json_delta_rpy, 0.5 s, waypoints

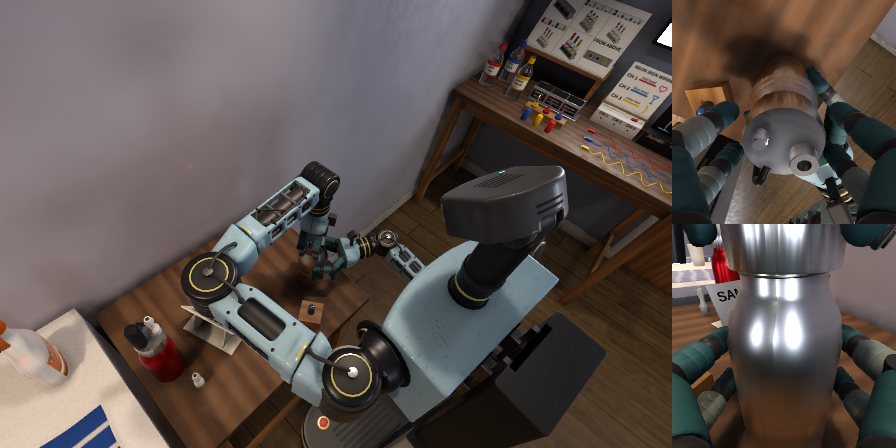R 415 23 93, 37 93 -8, 93 -37 0, 66, tips 19 -41 130, 19 42 131, -19 42 131, -19 -41 131. L 417 25 181, -1 0 -100, 59 -80 0, 64, tips 18 40 131, 19 -40 131, -19 -41 131, -19 40 131. Base. Camera 1 401 951, 43 -46 -77, -63 -77 11

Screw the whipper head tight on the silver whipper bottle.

{"right": {"position": {"x": -0.4, "y": -0.5, "z": -2.5}, "rotation": {"roll": 0.0, "pitch": 0.3, "yaw": 0.1}, "grip": 0.46, "thumb": {"thumb_x": -0.7, "thumb_y": 26.0, "thumb_z": -4.1}, "index": {"index_x": 1.0, "index_y": -39.0, "index_z": -10.0}, "middle": {"middle_x": 1.0, "middle_y": -40.0, "middle_z": -10.0}, "ring": {"ring_x": 1.0, "ring_y": 38.0, "ring_z": -9.0}}, "left": {"position": {"x": -0.3, "y": 0.4, "z": 34.5}, "rotation": {"roll": 0.0, "pitch": 0.0, "yaw": 5.6}, "thumb": {"thumb_x": 0.0, "thumb_y": -0.1, "thumb_z": 0.0}, "index": {"index_x": 0.0, "index_y": -1.1, "index_z": 0.0}, "middle": {"middle_x": 0.0, "middle_y": 0.3, "middle_z": 0.0}, "ring": {"ring_x": 0.0, "ring_y": -0.4, "ring_z": 0.0}}, "base": {"forward": -0.1, "left": -0.1, "turn_left": 0.0}}
